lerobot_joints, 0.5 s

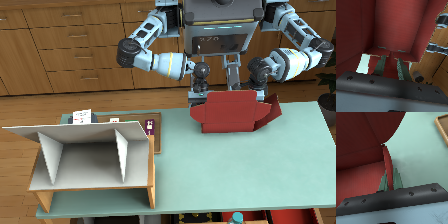R joints 127 33 -108 122 45 -78 100, 536 -120 31, 64 -2 -77, -2 -100 0, 9. L joints 117 26 -79 95 86 -99 -25, 525 97 76, 0 0 -100, -100 6 0, 32. Torso joints 328. Base. Camera 1599 -211 1184, -70 -3 -72, 1 100 -6
{"right_j1.pos": 127.2, "right_j2.pos": 33.4, "right_j3.pos": -108.3, "right_j4.pos": 122.5, "right_j5.pos": 44.5, "right_j6.pos": -78.5, "right_j7.pos": 100.0, "right_grip.pos": 9, "left_j1.pos": 116.9, "left_j2.pos": 25.6, "left_j3.pos": -78.8, "left_j4.pos": 95.2, "left_j5.pos": 86.0, "left_j6.pos": -99.1, "left_j7.pos": -24.5, "left_grip.pos": 29, "t1.pos": 327.7, "forward.pos": 0.0, "left.pos": 0.0, "turn_left.pos": 0.0}

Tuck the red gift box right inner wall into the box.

{"right_j1.pos": 126.5, "right_j2.pos": 32.7, "right_j3.pos": -110.1, "right_j4.pos": 121.4, "right_j5.pos": 43.2, "right_j6.pos": -77.3, "right_j7.pos": 101.2, "right_grip.pos": 7, "left_j1.pos": 116.8, "left_j2.pos": 25.4, "left_j3.pos": -78.9, "left_j4.pos": 94.9, "left_j5.pos": 86.0, "left_j6.pos": -99.0, "left_j7.pos": -24.7, "left_grip.pos": 30, "t1.pos": 325.7, "forward.pos": 0.2, "left.pos": 0.0, "turn_left.pos": 0.0}
